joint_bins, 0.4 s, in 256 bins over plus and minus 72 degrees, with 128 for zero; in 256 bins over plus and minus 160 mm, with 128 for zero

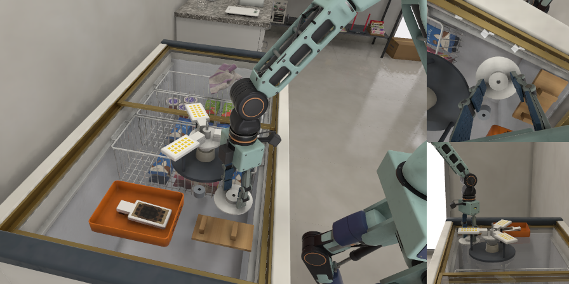R joints 13 34 22 113 -20 37 -18, 476 39 28, 0 0 -100, -64 77 0, 58. Torso joints 338. Base. Camera 463 568 605, 12 -78 -62, -98 -19 6

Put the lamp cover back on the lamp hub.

128 128 128 128 128 128 128 56 128 128 128 128
